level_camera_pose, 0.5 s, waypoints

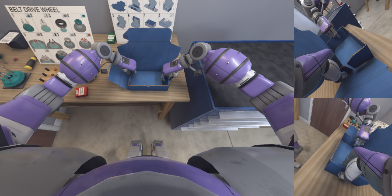R 120 490 339, 1 100 0, -100 1 10, 3, tips 16 35 123, 17 63 125, 7 43 67, -10 41 60. L -97 502 394, -1 98 21, -100 -1 -2, 0, tips 17 -40 123, 17 -52 123, 7 -46 61, -10 -43 56. Base. Head 0 66. Camera 535, 0 91 41, 100 0 0
R530622335501600500400501510003t500500500i500500500m500500500r500500500 L476625349499598521400499498000t500500500i500500500m500500500r500500500 B500500500 E500500

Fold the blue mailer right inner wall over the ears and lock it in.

R531622335473596503404473509000t502526488i504471487m500501496r500501497 L476626349499598520400500498000t503474487i504521489m500501501r500502502
